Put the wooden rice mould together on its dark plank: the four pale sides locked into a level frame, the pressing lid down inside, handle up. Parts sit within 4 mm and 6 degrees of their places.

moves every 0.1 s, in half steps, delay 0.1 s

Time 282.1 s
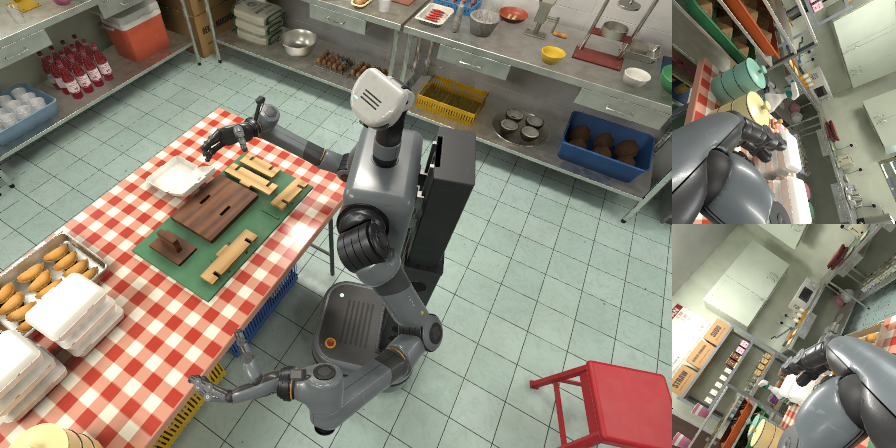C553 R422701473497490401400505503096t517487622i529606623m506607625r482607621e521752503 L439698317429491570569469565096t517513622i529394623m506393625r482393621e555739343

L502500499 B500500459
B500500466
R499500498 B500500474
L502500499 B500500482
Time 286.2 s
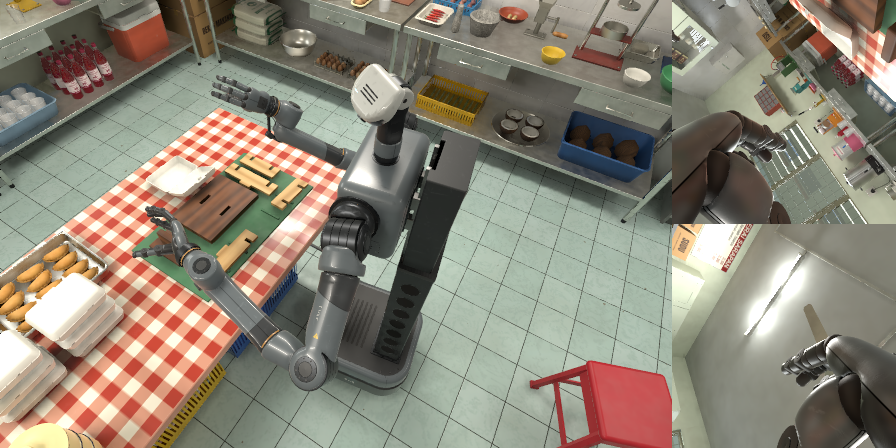C553 R415680504404488525492425434096t517487622i529606623m506607625r482607621e535752509 L377716400400507505496509400096t517513622i529394623m506393625r482393621e488723317

R462552496449498460500 L495534537535486458500
R465558494449500460500 L498534534534484460500
R468564488450502459500 L501536531532482458500
R469568482452502457500 L503536527531480457500
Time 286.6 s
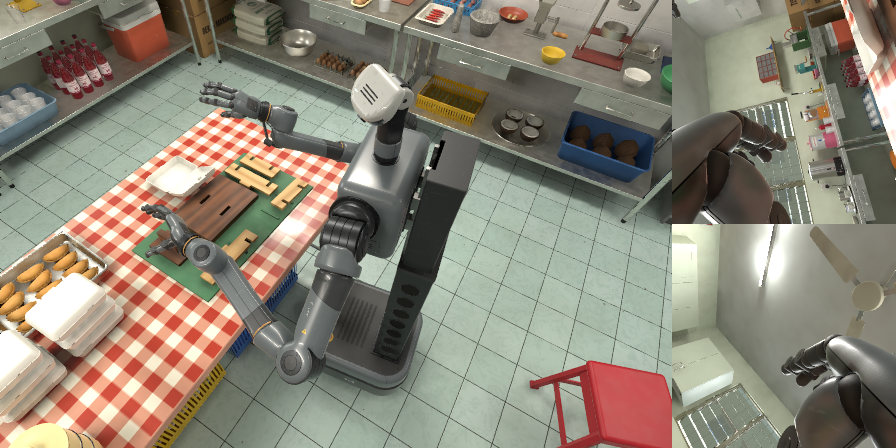C553 R408691504405521523472411463096t517487622i529606623m506607625r482607621e534748516 L376723407406533499511530405096t517513622i529394623m506393625r482393621e483725320

R472576477452504457500 L507536523528478456500
R478580472453508456500 L513536521528478456500
R482582465455508455500 L519538518525478456500e486524526
R488584460455510455500 L523538517523478453500
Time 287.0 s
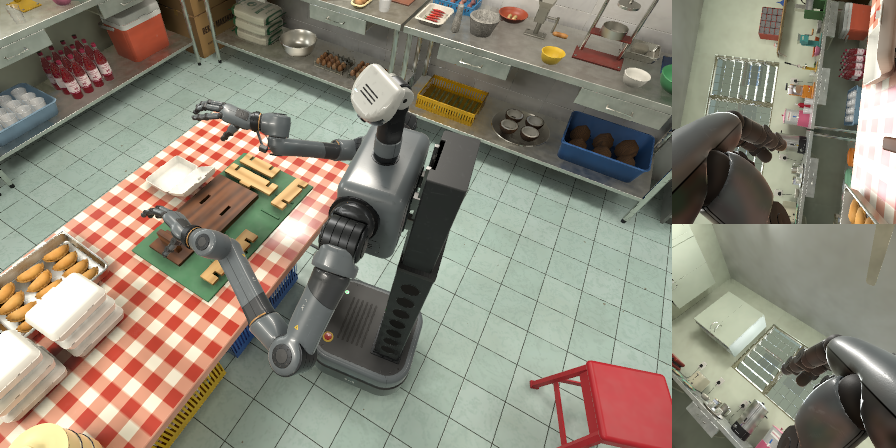C553 R401711498420559510441419501096t517487622i529606623m506607625r482607621e528746517 L378734412425566496541542419096t517513622i529394623m506393625r482393621e478730327

R494586457456514453500 L532538515520478453500
R500586452459514451500e467508457 L537536512517478453500
R506586447461516449500e466506453 L546534513514478450500
R511584443465520451500e465508445 L554532513513482448500
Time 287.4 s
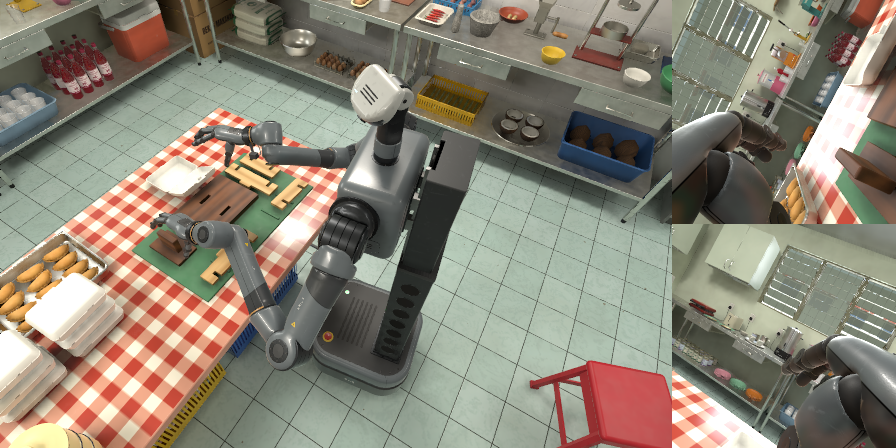C553 R401728489441581494421445527096t517487622i529606623m506607625r482607621e523748510 L385742415449586496565536433096t517513622i529394623m506393625r482393621e476732330

R517582440468522451500e466500458 L564530513510486448500
R519572440473520454500e464486489 L565524510507490451500
R519558452480518462500e467482502 L559516509504494459500
R516544464486514469500e472484501 L548512509502498469500
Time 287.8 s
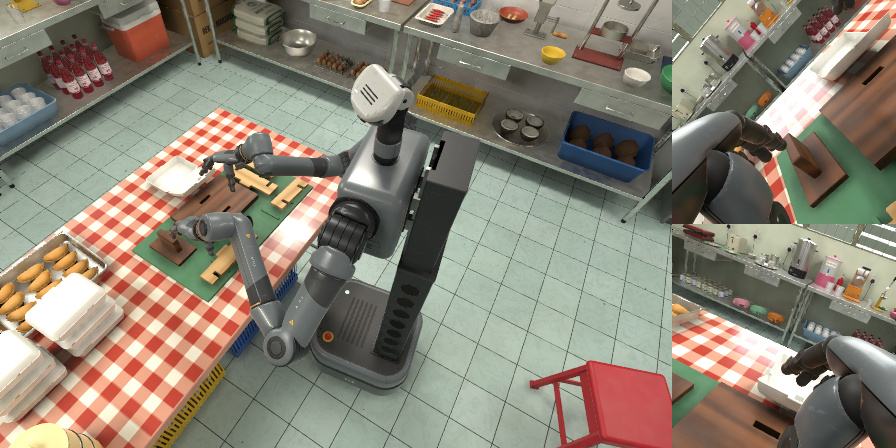C553 R405746476470593479415484549096t517487622i529606623m506607625r482607621e516747503 L399749417484599500581513443096t517513622i529394623m506393625r482393621e474734333

R510522478493508483500e482490500 L527504506501500483500
R503506492 L508500501
R500500500499500498500
L500500500500500500500
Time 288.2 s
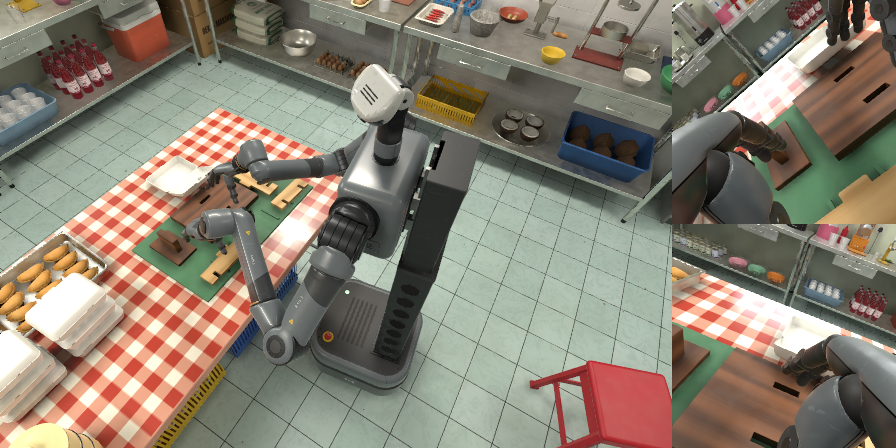C553 R408752470482595474417499556096t517487622i529606623m506607625r482607621e512745503 L406750418499600501583501444096t517513622i529394623m506393625r482393621e474734334

hold
hold
Lr500502500
Lr502520501
Lr504551488
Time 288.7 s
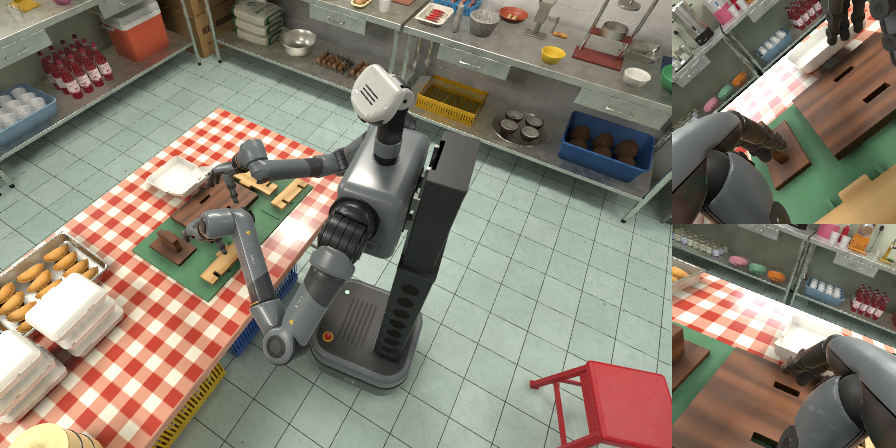C553 R408752470482595474417500556096t517487622i529606623m506607625r482607621e512745503 L406751418499600501583501444096t517513622i529394623m506393625r483400622e474734334

Lr505561459
Lr503541450
hold
hold
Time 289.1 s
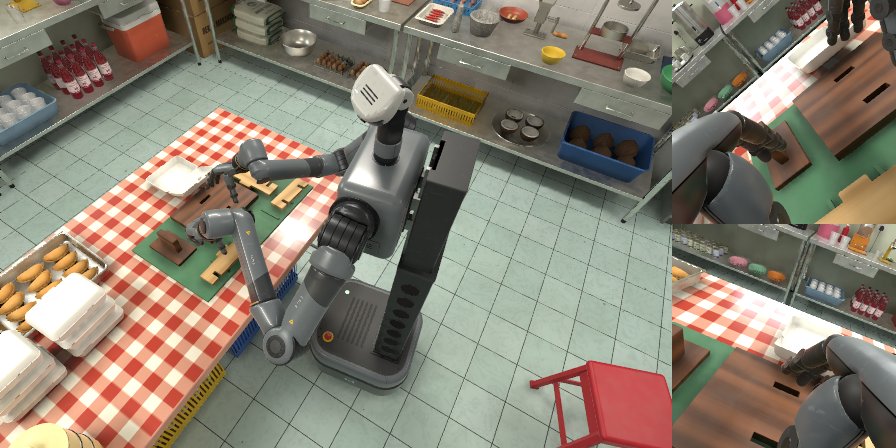C553 R408752470482595474417500556096t517487622i529606623m506607625r482607621e512745503 L406751418499600501583501444096t517513622i529394623m506393625r487460577e474734334

Lr500500495
Rt500502501i500498501m500497500r500497500 Lt500497501i500502501m500503500r500499496
R500508500503500497500t500508502i499492501m500492500r501492500 L500506500t500492502i499508501m500508500
R500518500507500496500t500511501i499489501m500488500r501488500 L502514499t500488501i499511501m500512500
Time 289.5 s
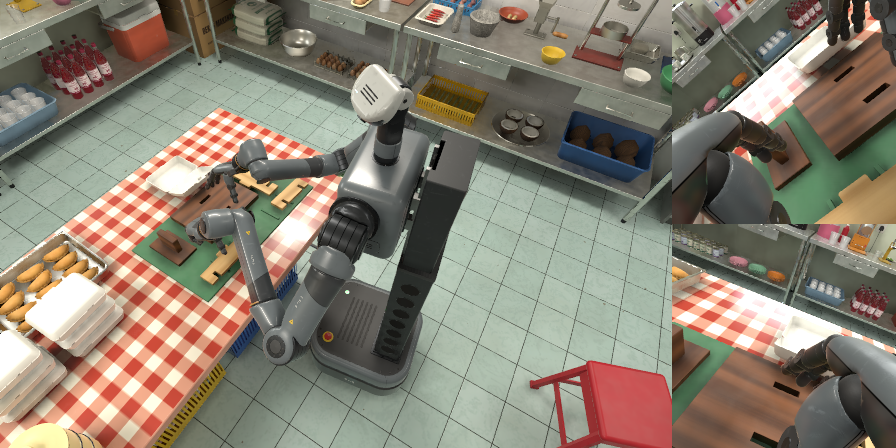C553 R408752470483595474417500556096t517490623i529602625m506603625r482603621e512745503 L406751418499600501583501444096t517510623i529398625m506397625r487460567e474734334

R502526499509498495500t500511501i499488500m500488500r501488500 L502522499500498500500t500489501i499512500m500512500
R500530497510498494500t500511500i499489500m500488500r501488500 L503526497t500489500i499510500m500512500
R500532497512498492500t500511500i499488500m500488500r501488500 L503528497t500492501i500504501m500504500r500500499
R500532497513500491500t500511500i499488500m500488500r501488500 L502530499t500499500i500501500m500501500
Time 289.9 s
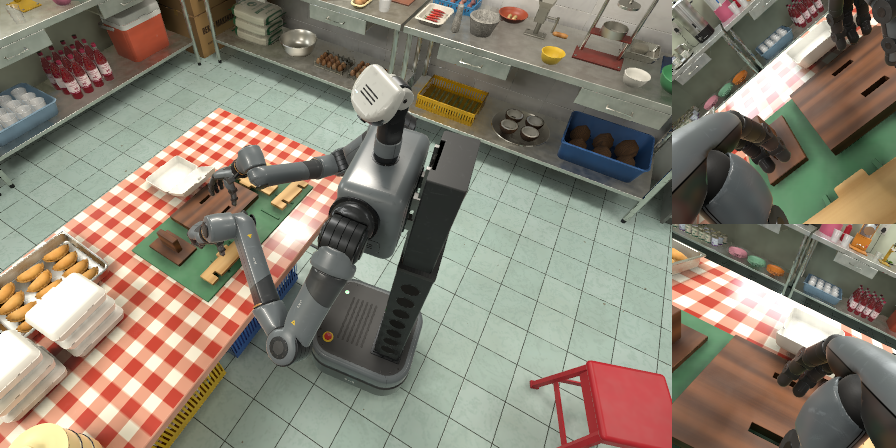C553 R408759470488598482416500555065t517505624i527586625m506587625r484587621e511745503 L407756418499600500583501445068t517495624i527411625m506411625r487460567e477736333

R502534499512500492500t500510500i500495500m500495500r500495500 L502530499t500500499i500499500m500501500
R502534499512498492500t500503500i500496500m500495500r500496500 L502528496498498501500t500488500i500506500m500508500r500500499
R502534499512498492500t500503500 L503528497t500500499i500501500m500502500r500500501
R500532497512498492500t500501500m500499500 L503528497t500495500i500502500m500503500r500500501
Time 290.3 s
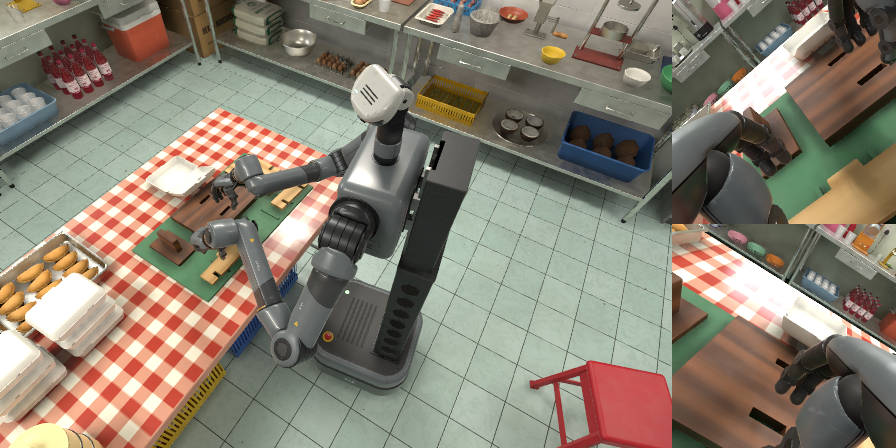C553 R408766470494599490416500554049t517513624i526579625m506579625r485579621e509744502 L407762417498600500584501445059t517489624i527414625m506415625r487460566e479737333

R500534497512498492500t500511498i499493499m500497499r500499500e487486509 L503530497t500504500i500499500m500498500
R500534497512500492500t500501500i500499500m500499500e482480519 L502530499
R500532500512500492500t500499500e484486512 L502528499500498500500
R502528499510498494500e490494498 L503526497
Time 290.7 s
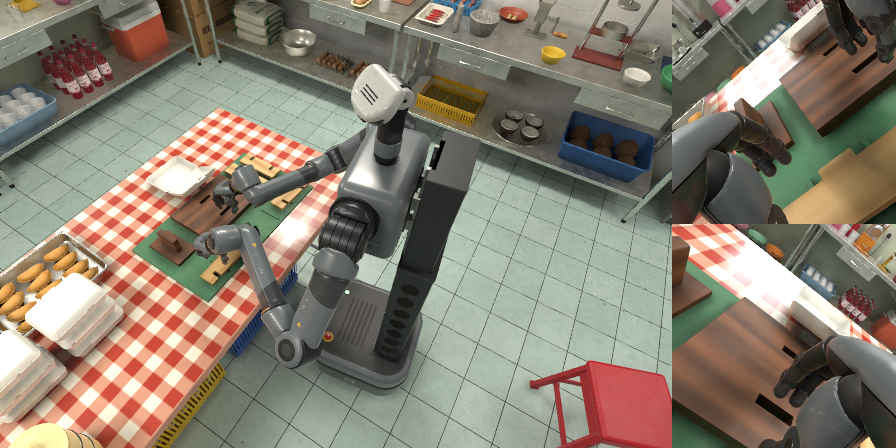C553 R408773470500600500416500554044t517517623i526576625m506578624r485579621e506742504 L407769417498600500584501446063t517493624i527413625m506413625r487460567e482738333

R502518499507498496500 L503522497
R502510499i500501500 L502518499498500501500
R502504499502500499500
R500502500
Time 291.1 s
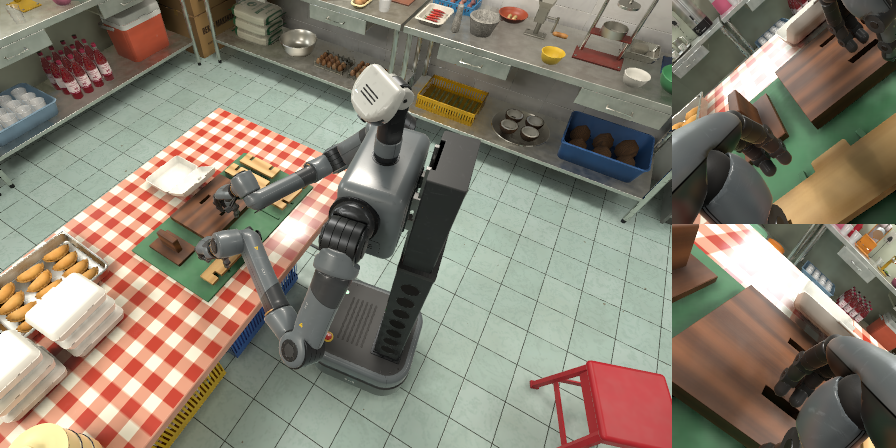C553 R409776470502600503415500553046t517516623i526578625m506578625r485579621e506741503 L408773416498600499584501446064t517493624i527413625m506413625r487460567e483739333

L500500500
hold
hold
R500504500
R499510498
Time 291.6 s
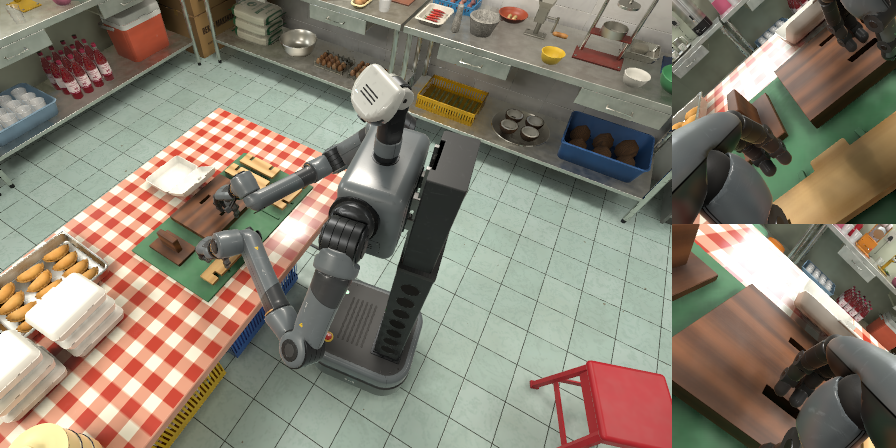C553 R409776470502600503415500553046t517516623i526578625m506578625r485579621e505741503 L408773416498600499584501446064t517493624i527413625m506413625r487460567e483739333

R500512497
R500512497
R500512497
R500510497
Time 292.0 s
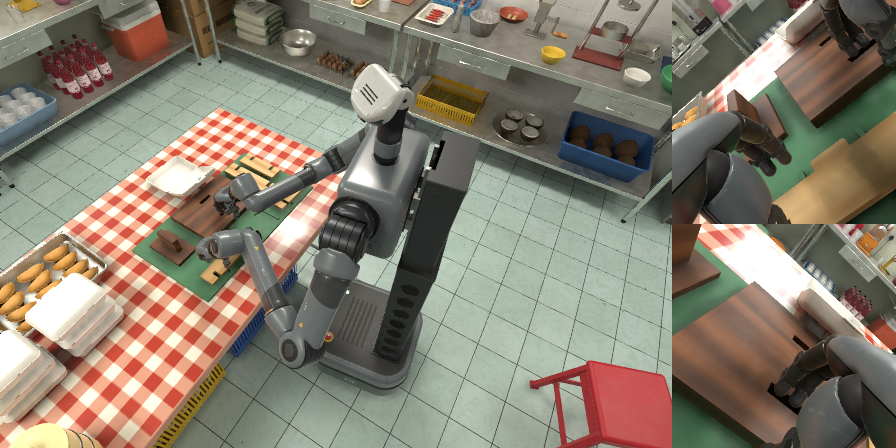C553 R408779469503600503415500553046t517516623i526578625m506578625r485579621e506742502 L408773416498600499584501446064t517493624i527413625m506413625r487460567e483739333

R503506495
R506502492
R509500489e500500506
R509502486i500498500e498496510
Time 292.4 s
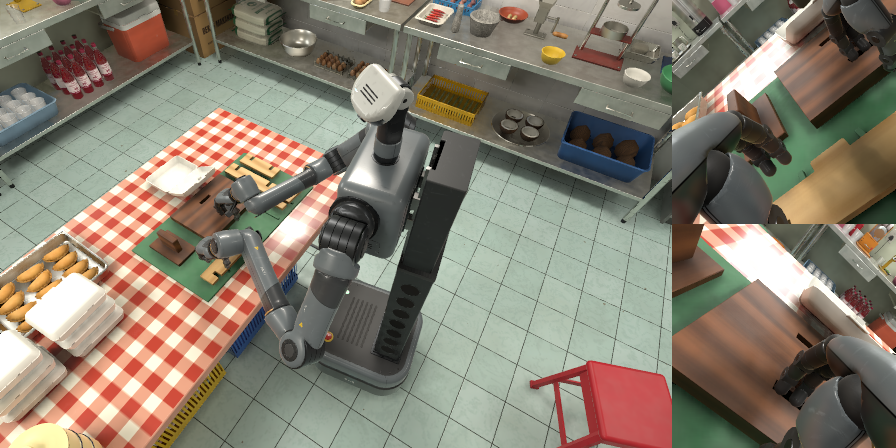C553 R409780469502600504415500553047t517516623i527580625m506579625r485579621e506742502 L407773417498600499584501446064t517493624i527413625m506413625r487460567e483739333

R511504485i500496500e497494508 L500498497
R510504484m500496499e495494507
Ri500495499m500494499e498496504
Rm500492499 L500502500
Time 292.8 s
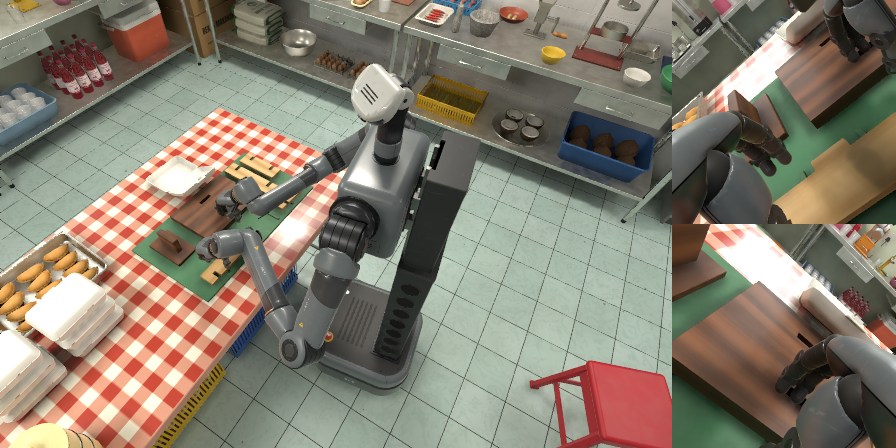C553 R410779467501600504416499554050t517516623i527581625m506584625r485579621e505741504 L408772416498600499584501446064t517493624i527413625m506413625r487460567e483739333

Ri499494499m500491498
Ri499493500m500490499
R506506492m500489498
R503502497499498498500i499492500m500488498 L502510499
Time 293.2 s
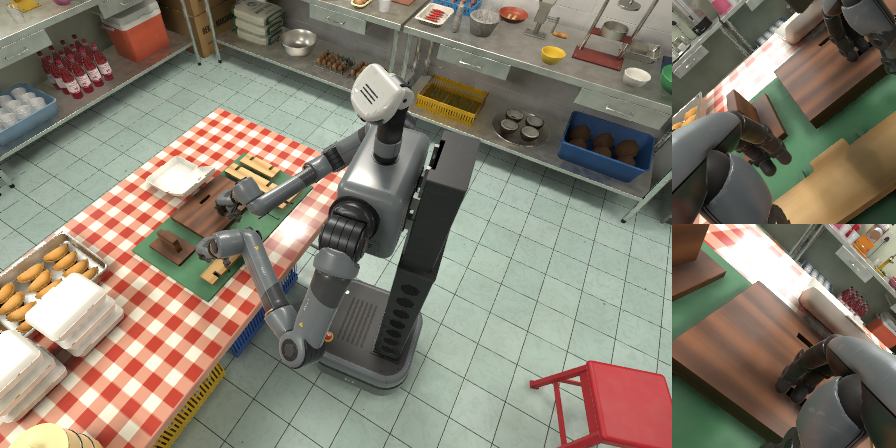C553 R410779467501600504416499554050t517515623i527580625m506583625r485579621e505740504 L407773417498600499584501446064t517493624i527413625m506413625r487460567e483739333

R500500503499500498500m500487498 L502522499
R500498503500500500500 L500532497
R501498502i499494499m500489497 L502534499
R504498502m500490497 L503528500
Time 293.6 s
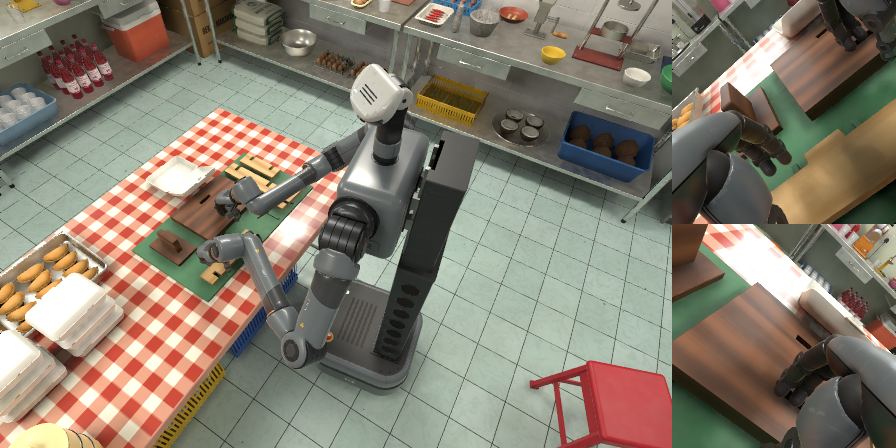C553 R409779468501600505415498553045t517515623i526576625m506578625r485579621e505740504 L407779416498600499584501446064t517493624i527413625m506413625r487460567e485740333

Rm500490497 L501522502t500498500m500503500
R506496500i500497500 L501512502t500496500i500503500m500505500
R506490500i500498500 L503506500m500505500
R504474499i500499500m500493498 Lt500496500m500505500
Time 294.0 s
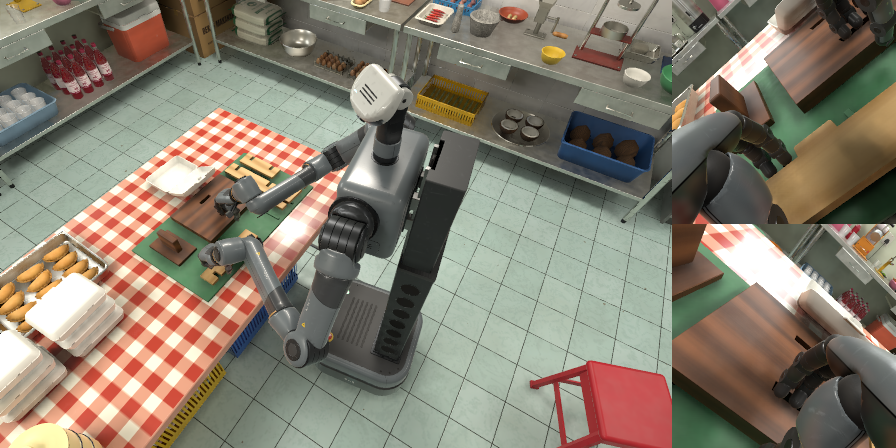C553 R409779468501600504415498553042t517515623i526576625m506572623r485579621e505740504 L407782416498600499584501446059t517491624i527414625m506417625r487460567e486741334

R502456499i500502500m500505501 Lt500497500i500503500m500505500
R502440496501498504500i500504500m500508502 Lt500501500m500501500
R503430495504494510500t500503500i500497500m500501502r500497500 Li500503500m500499500
R509426492506490516500t500505500r500495500e499490523 Li500504500
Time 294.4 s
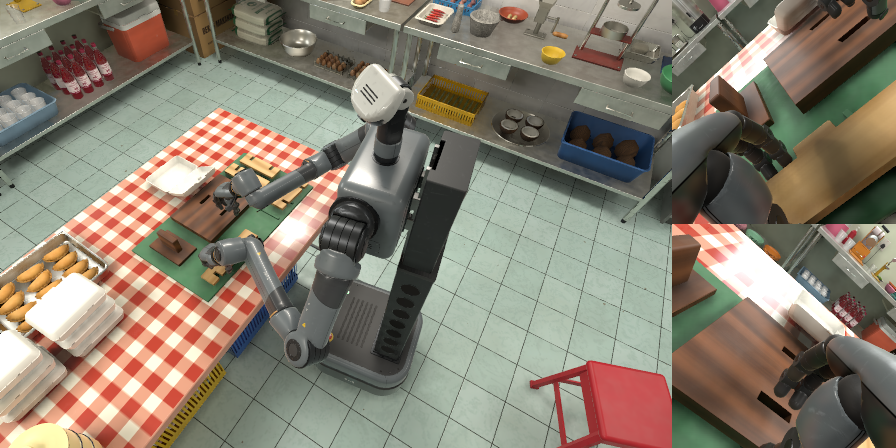C553 R410768468498600505415496553044t517516623i526576625m506575624r485578621e504739505 L408782416498600499584501446056t517490624i527416625m506419625r487460567e486741334

R512424489509486522500t500502500i500499500m500500501r500494500e505490530
R516428488511482528500t500509499i500497499m500498499e511492530 L499500498i500504500
R516430488511480528500t500502500i500499500m500499500e515492532 L499496498i500505500
R517432485510480529500t500504500i500497500m500497500e512492532 L500482497
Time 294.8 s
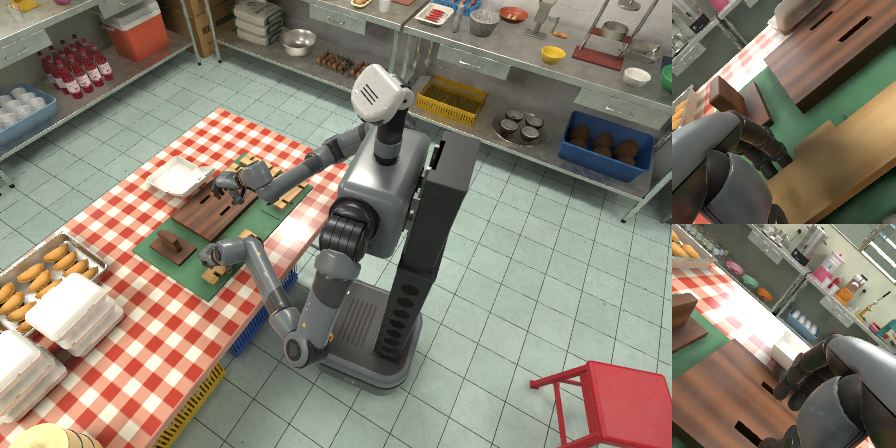C553 R412752466480597511412477542033t517522623i526572624m506573624r485572621e505737511 L408782416498600499584501446055t517491624i527419625m506418625r487460567e486741334

R517432485511480530500t501510498i500494499m500496499e511490530 L500464503t500493499i500502499m500503499r500500499
R515430487511480530500t500499500i500501500m500501500e511488530 L496446517502502493500t501479498i500507499m500510498r500500497
R516430488510480529500m500502500e511484530 L491432535501506486500t502468494i499514498m500515497
R516432491510482529500 L484428554501512477500t503467493i499517497m500516496r500500497
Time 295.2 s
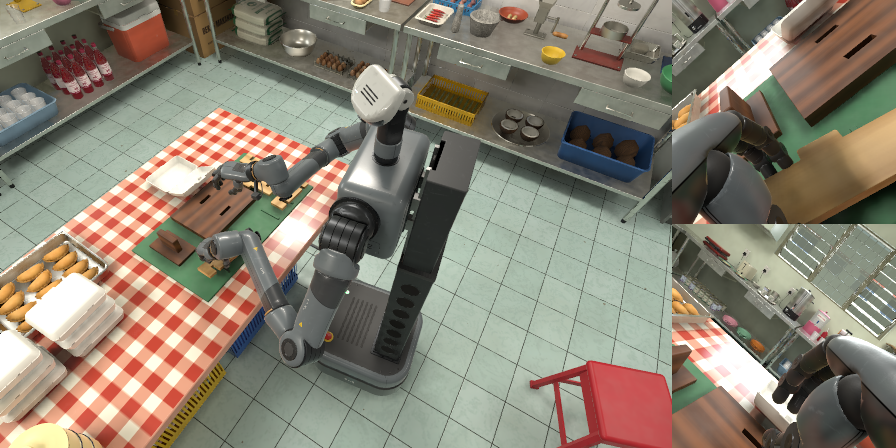C553 R415736462457589514414455526028t517526623i526570624m506571624r485572621e508735518 L407774418501600500584499445051t517488624i527420625m506420624r487460565e483740334

R515434492511482530500 L480426568502514472500t503465492i498519497m500518496r500500497
R515446490511480530500 L478424575502516466500i498519496r500500497
R515460490510480529500 L478424578502516466500r500500497
R515478490510480529500e529490533 L479424579502516466500t504465491r500500497
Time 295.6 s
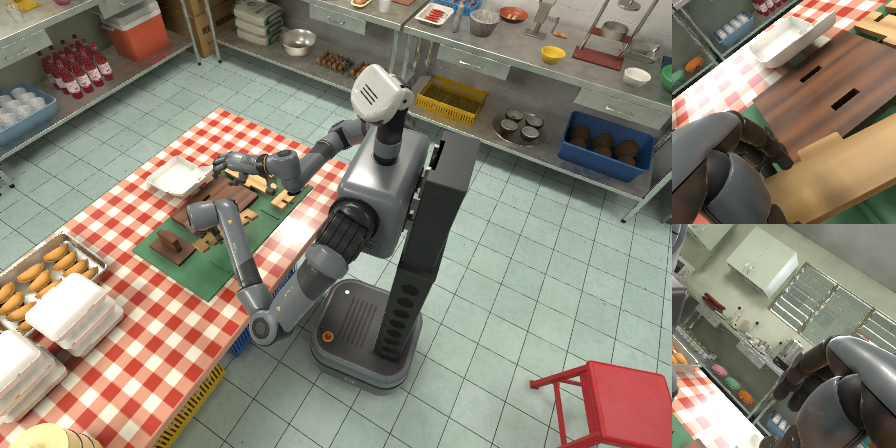C553 R417722460434574513426433507034t517522623i526572624m506572624r485572621e512732525 L403756435526597499574480436050t516488624i526422625m506421624r487460561e459734350

R513492491510482529500e532490533 L481426578502516466500
R512502492508484525500 L480426577505516466500r500499498
R510504494506488519500 L480428574503516468500
R506504498504492510500 L485440564503512473500
